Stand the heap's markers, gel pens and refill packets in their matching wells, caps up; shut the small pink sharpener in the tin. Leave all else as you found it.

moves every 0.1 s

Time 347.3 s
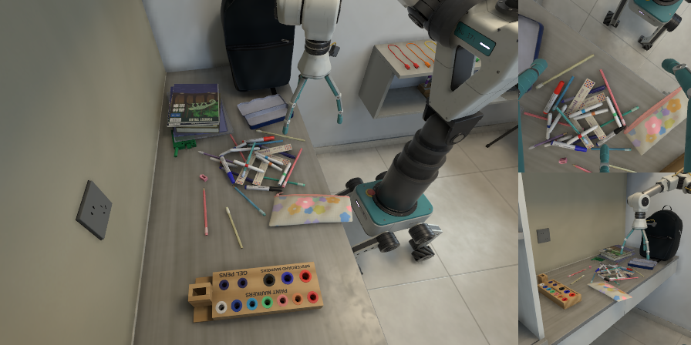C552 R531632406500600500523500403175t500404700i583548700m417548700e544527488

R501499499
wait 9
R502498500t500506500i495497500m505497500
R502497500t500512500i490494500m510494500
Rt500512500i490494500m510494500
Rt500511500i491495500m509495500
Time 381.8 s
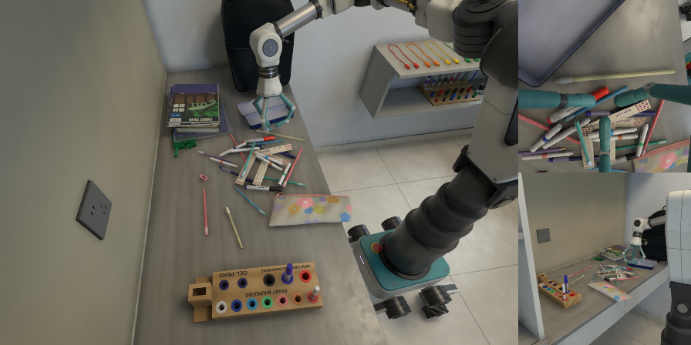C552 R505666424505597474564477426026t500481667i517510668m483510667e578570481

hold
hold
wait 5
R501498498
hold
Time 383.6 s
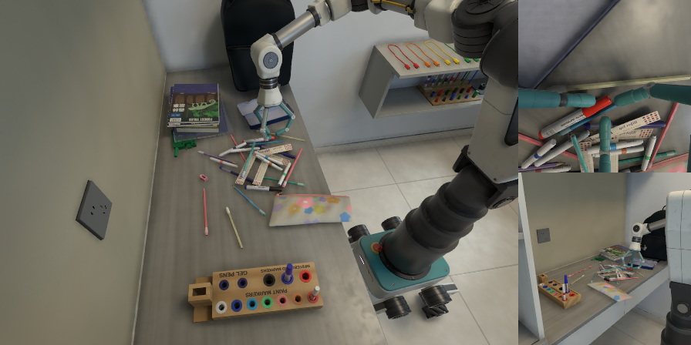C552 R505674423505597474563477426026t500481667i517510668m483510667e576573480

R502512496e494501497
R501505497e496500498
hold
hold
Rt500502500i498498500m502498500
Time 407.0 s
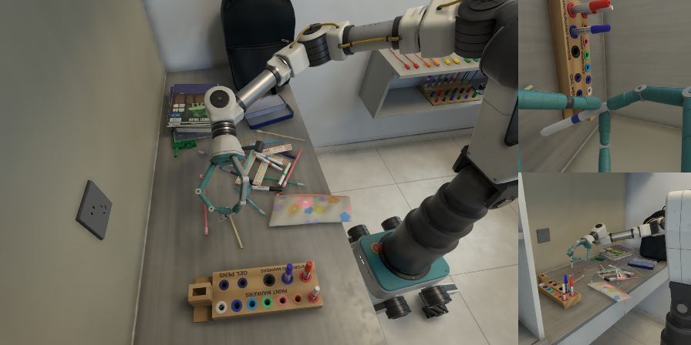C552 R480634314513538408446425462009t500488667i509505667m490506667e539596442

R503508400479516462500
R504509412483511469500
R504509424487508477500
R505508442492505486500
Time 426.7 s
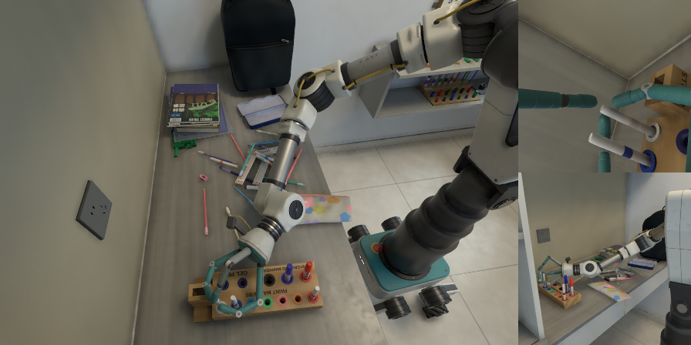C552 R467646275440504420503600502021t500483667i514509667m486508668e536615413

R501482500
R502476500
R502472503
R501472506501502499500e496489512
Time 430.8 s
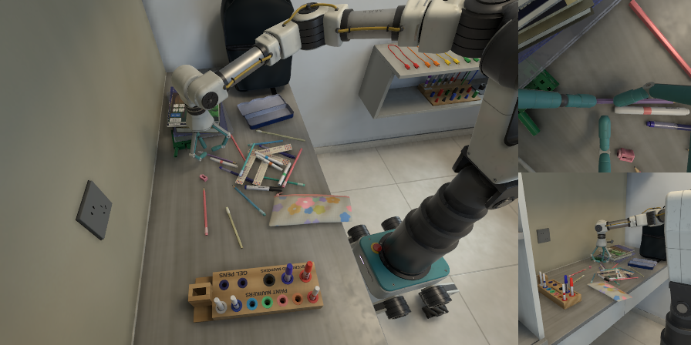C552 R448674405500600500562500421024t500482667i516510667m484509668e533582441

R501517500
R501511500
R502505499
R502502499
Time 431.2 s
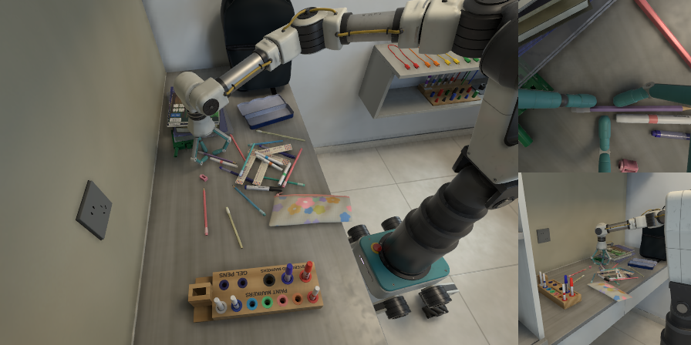C552 R448679405500600500562500421024t500482667i516510667m484509668e533584439

hold
Rt500503500i498499500m503499500
Rt500505500i496498500m505497499
Ri496498500
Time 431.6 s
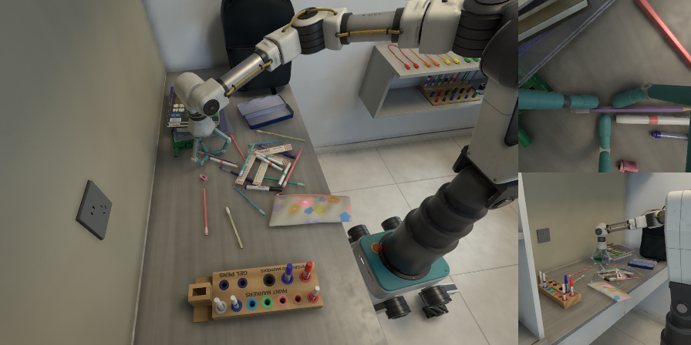C552 R448679405500600500562500421019t500485667i515509667m486508667e533584439

Rt500505500i496498500m504497500
Rt500505500i496497500m504498500
Rt500505500i496497500m504498500
Rt500505500i496498500m500501500
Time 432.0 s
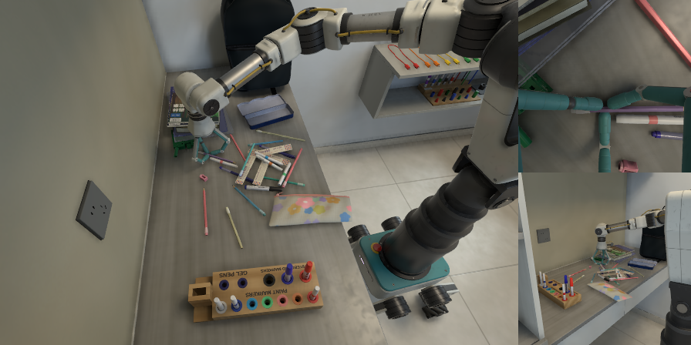C552 R448679405500600500562500421008t500491667i509505667m490506668e533584439

Rt500505500i496498500m499500500
Rt500505500i496498500
Rt500504500i496498500
Ri496498500
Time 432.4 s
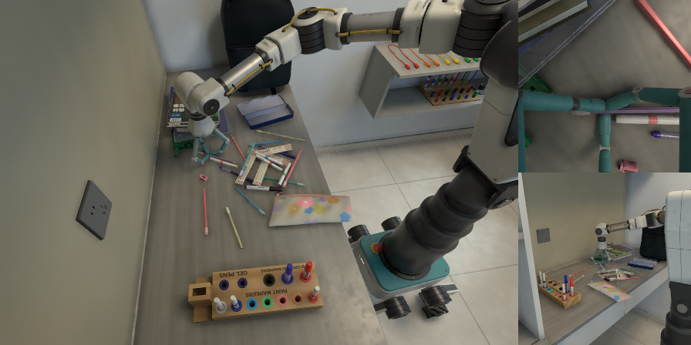C552 R448679406500600500562500421004t500495668i506503668m488507668e533584439

Rt500502499i498499499m503498499
Rt500503497i497498497m505497497
hold
Rt500504498i496498498
Rt500503499i497498499m504498499
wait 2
R503499502500502500500i496498498m504497498
R505498505500503500500e502497504
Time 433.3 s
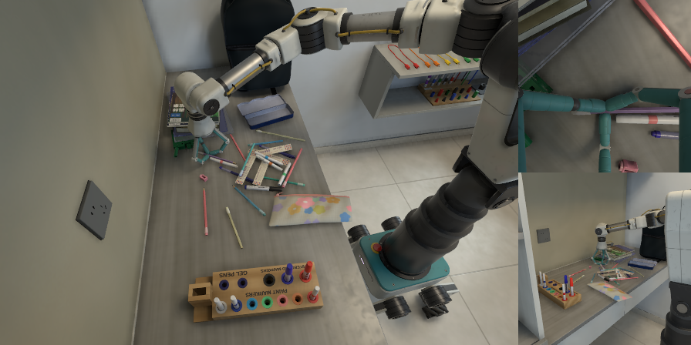C552 R449679406500600500561500421003t500496667i506503667m489507667e533584439

R509498510500506500500
R512497514500508500500
R514498517500509500500i497498499m503498499
R514499516500509500500
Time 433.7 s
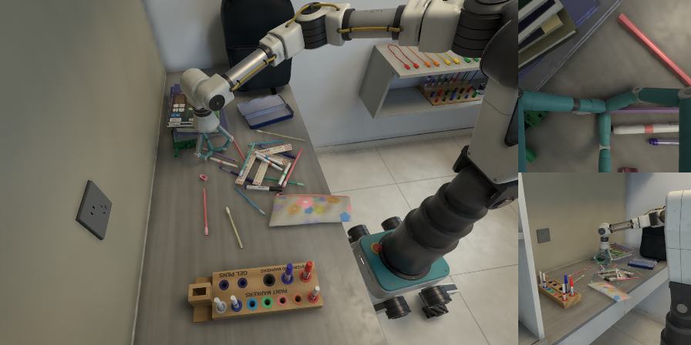C552 R452678410500600500554500416002t500496667i506503668m489506667e535583444

R511500512500507500500
R507500507
Rt500498499i500500499m501499499
Rt500491500i506503500m497501500
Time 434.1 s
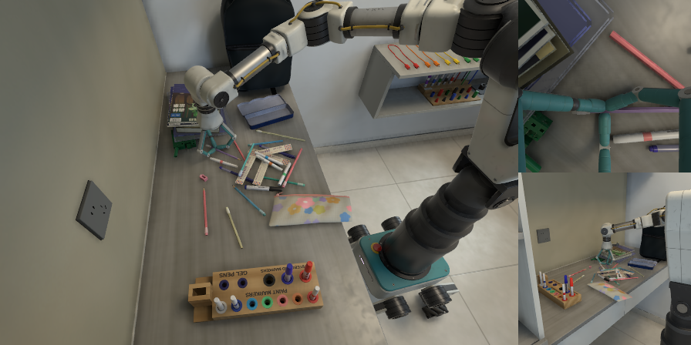C552 R454679413500600500550500413004t500494667i506503667m489506667e537583447

Rt500486500i510506500m495503500
Ri509506501m495503501
Rt500493500i505503500
Rt500497501m499501500
hold
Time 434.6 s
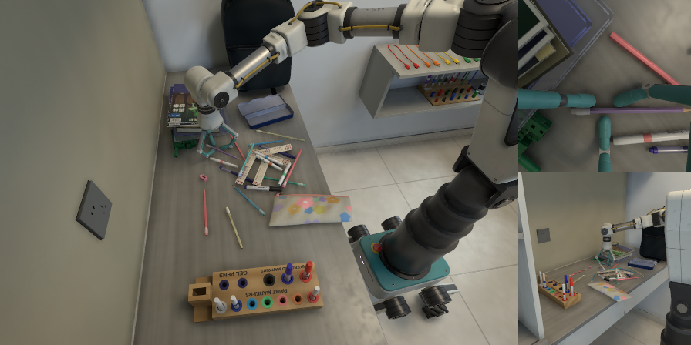C552 R454679413500600500550500413025t500481667i516509667m484509668e537583447

Rt500500501
hold
R501499499
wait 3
R501495499
R501490499t500501500
R501482499
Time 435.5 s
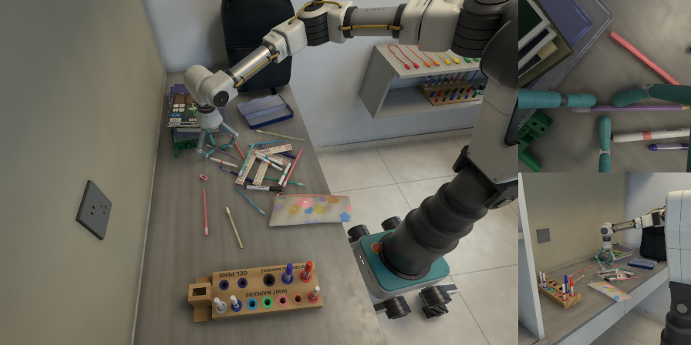C552 R454677413500600500550500413024t500481668i516509667m484509667e537583447

R501475498500498500500
R501472492500489500500
R499473484500479500500
R498480477500469499500
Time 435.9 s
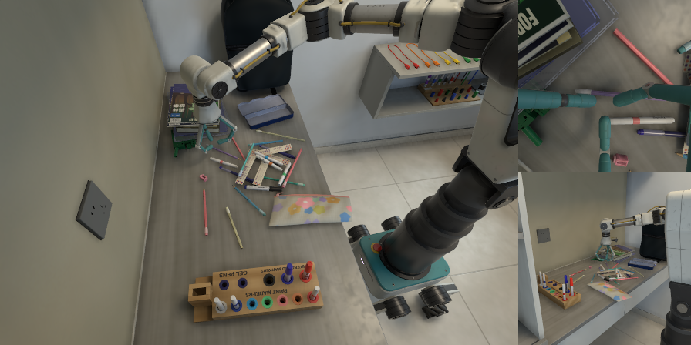C552 R454669410500600500562500421024t500482668i516509667m484509667e537580448

R497489473500463499500e488496483
R498496472500462499500e488498482
R498499474500465500500
R499500482500475500500
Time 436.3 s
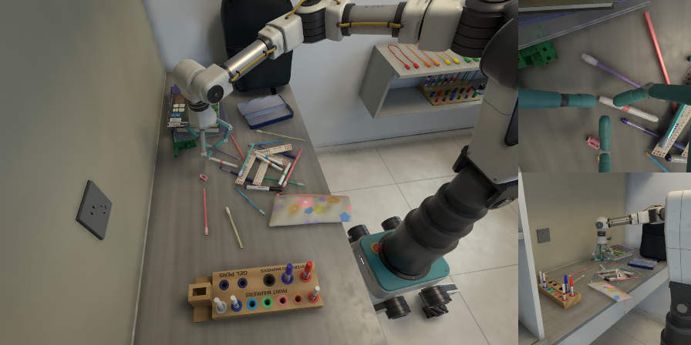C552 R452668401501600500588499453024t500482668i516509667m484509667e534579443

R500501489500486500500
hold
hold
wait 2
R501501500500499501500
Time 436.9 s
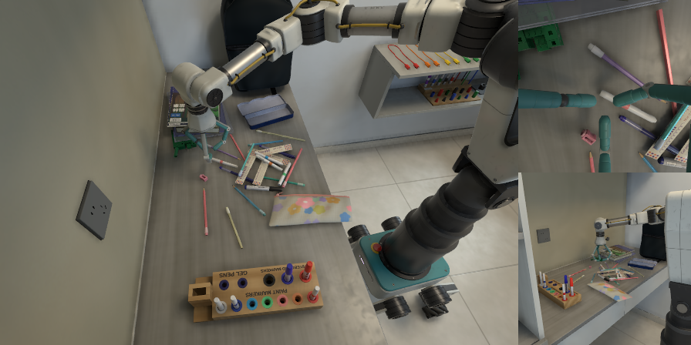C552 R452669400501600500592499460024t500482668i516509667m484509667e533579442

R501504500
R501511500
R501516500
R501520499
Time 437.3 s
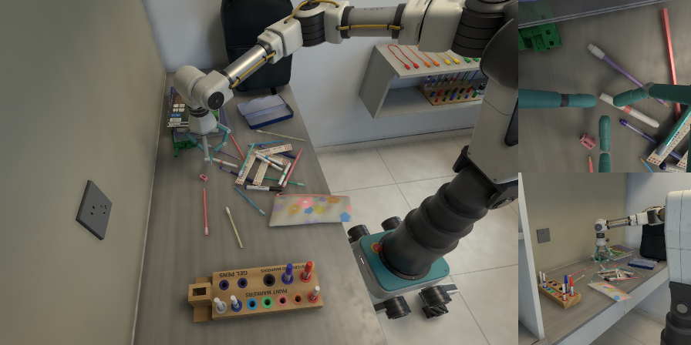C552 R452672400500600500592500461024t500482668i516509667m484509667e533580441

R501520499
R502516499
R502512500
R501506500
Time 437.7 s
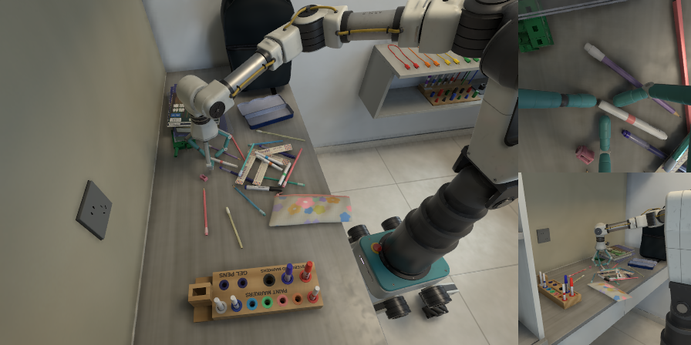C552 R452678400500600500592500461024t500482668i516509667m484509667e533583440

hold
hold
Rt500503500i498499500m502498500
Rt500505500i496498500m504497500
Rt500505500i496498500
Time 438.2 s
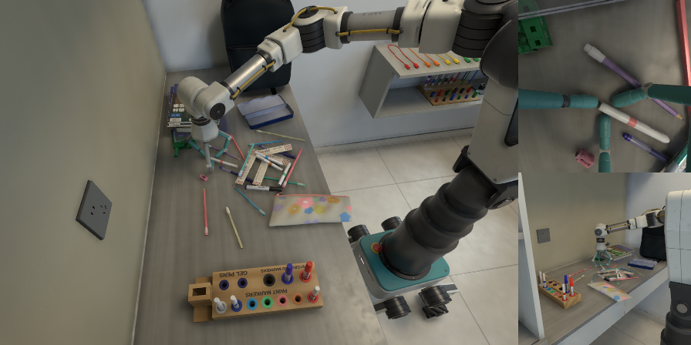C552 R452679400500600500592500461019t500485667i514508667m486508667e533584440

Rt500505500i496497500m504498500
Rt500505500i496497500m504498500
Rt500505500i496497500m504498500
Rt500500499i499500499m501499499
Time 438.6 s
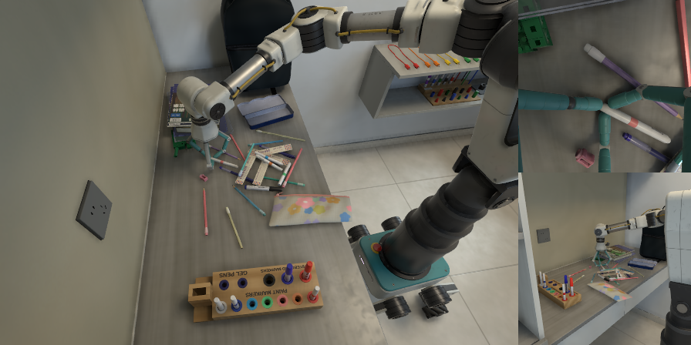C552 R452679400500600500592500461009t500491668i510505668m489506668e533584440

Rt500502498i496498497m504498497
hold
hold
R501493499
R501486499
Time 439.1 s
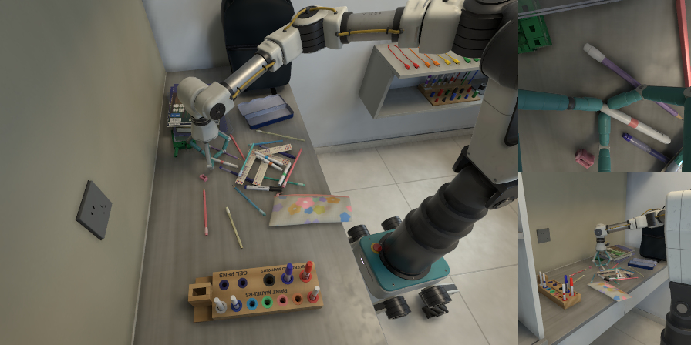C552 R452679400500600500592500461009t500491667i510505667m490506667e533584440

R501470499
R502456499499499501500e501481509
R504445496498496502500
R508443492497493505500
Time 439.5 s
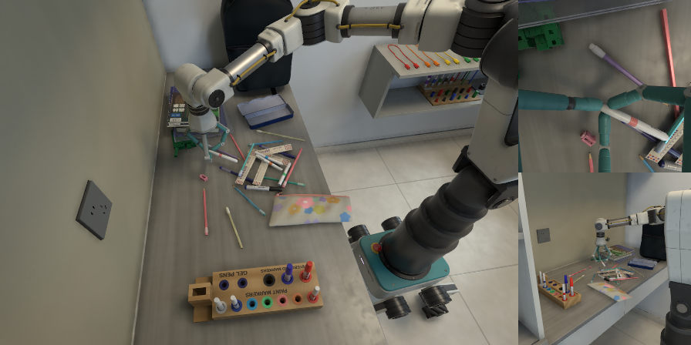C552 R452667399499600499592501462008t500491666i510505667m490506667e534578443

R512446485499490512500
R516452480501488520500
R521458474504488530500
R525462469505490537500
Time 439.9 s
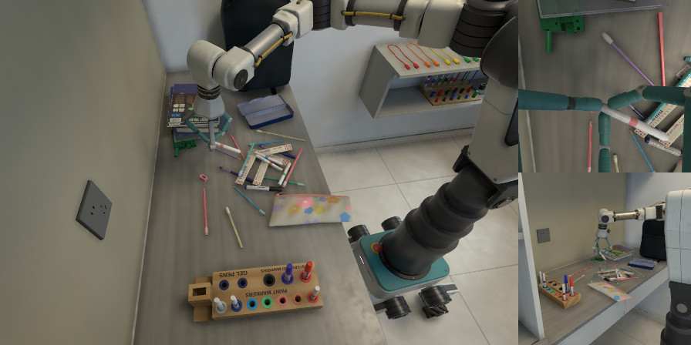C552 R454653395484599498595514472008t500491666i510505667m490506667e540573453

R528466463503493538500
R529468459499495535500
R528472457494497531500
R528477457491498529500
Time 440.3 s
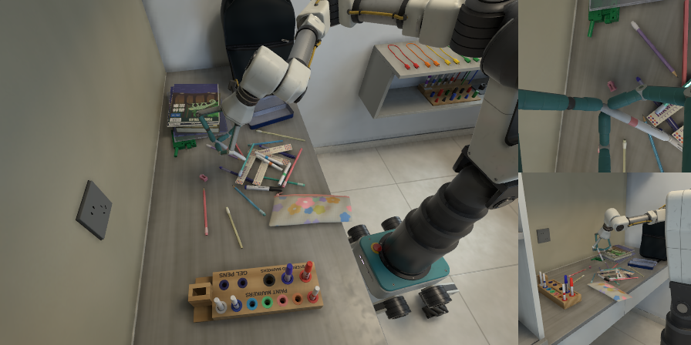C552 R460640382443582499580556480008t500491666i510505667m490506667e548576461

R528484457487498527500e513519508
R527489457485498525500
R526494458483497523500
R525498458482496521500
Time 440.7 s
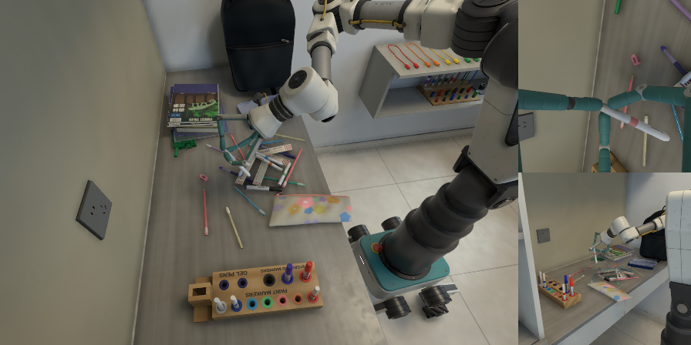C552 R467634367422561487562573471008t500491666i510505667m490506667e551583462

R525501459482495520500
R524502460482493519500
R523502461482491518500
R522502461483490518500
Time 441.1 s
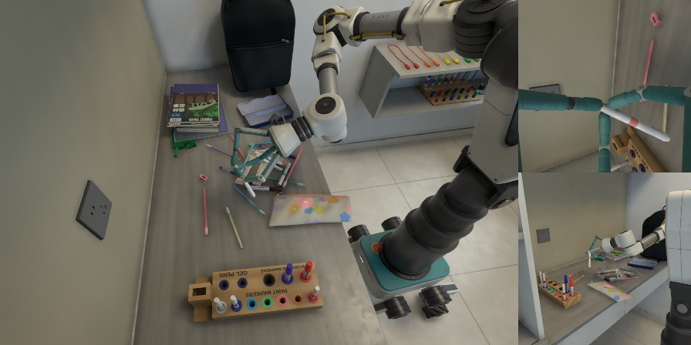C552 R473634355413541474549578461008t500491666i510505667m490506667e554594461

R522502462484488518500i496500498e509524496
R521503462485486519500e507521495
R520503465487484519500
R519504466489482519500
